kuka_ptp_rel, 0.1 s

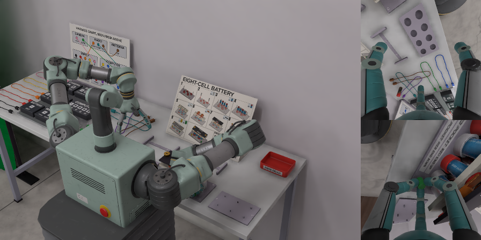R joints 98 18 -126 135 -154 86 -77, 385 -84 30, 34 1 -94, 94 0 34, 12, tips 0 -13 145, 14 7 145, -12 6 146. L joints 124 53 -125 115 -101 91 -150, 435 289 189, 0 -1 -100, -100 -5 0, 142, tips 0 82 146, 71 -41 147, -71 -41 147. Torso joints 342. Base. Camera -717 -860 1263, 67 51 -55, 59 -81 -3

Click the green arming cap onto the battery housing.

R: PTP_REL {A1 -0.25, A2 -0.05, A3 -0.16, A4 -0.17, A5 -0.28, A6 -0.04, A7 0.06}
R: GRIP(0.0)
R: SET_thumb({thumb_x 0.0, thumb_y -9.0, thumb_z 5.0})
R: SET_index({index_x 12.0, index_y 6.0, index_z 8.0})
R: SET_middle({middle_x -13.0, middle_y 7.0, middle_z 9.0})
